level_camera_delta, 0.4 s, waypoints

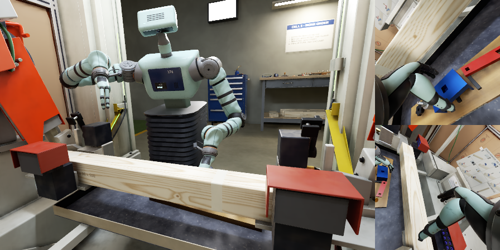R -323 72 762, 0 100 1, 32 1 -95, 81, tips 13 -10 103, 18 89 104, 3 90 105. L 48 397 695, 0 100 0, 35 0 94, 76, tips 12 5 104, 18 -84 105, 3 -83 105. Base. Camera 870, -1 21 98, 100 4 0

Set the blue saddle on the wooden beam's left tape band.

R499500500501500499500t500500500i500500500 L501528498500500500492t500495500i500503500m500502500 B500500500
